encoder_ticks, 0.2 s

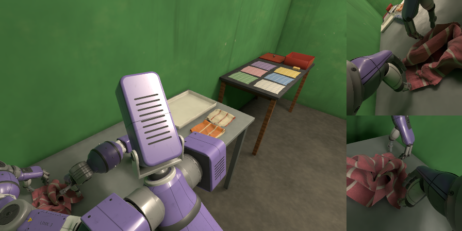R joints 109 1 -90 95 41 -92 92, 497 135 874, 0 0 -100, 100 1 0, 39, tips 15 20 124, 21 74 125, 4 74 125, -12 74 122. L joints 108 33 -73 40 113 -80 -93, 646 233 874, 14 -1 -99, 3 100 0, 39, tips 15 -20 124, 21 -74 125, 4 -73 125, -12 -74 122. Torso joints 375. Base. Camera -194 310 1702, 52 -65 -56, -76 -65 5
3283,2060,1023,3124,2516,996,3095,39,15,20,124,21,74,125,4,74,125,-12,74,122,3274,2422,1220,2503,3328,1137,994,39,15,-20,124,21,-74,125,4,-73,125,-12,-74,122,375,0,0,2048

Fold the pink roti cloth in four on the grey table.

3277,2060,1019,3122,2511,1000,3097,38,15,20,124,21,74,125,4,74,125,-12,75,122,3269,2421,1222,2502,3327,1141,991,38,15,-19,124,21,-74,125,4,-73,125,-13,-74,122,375,0,0,2048
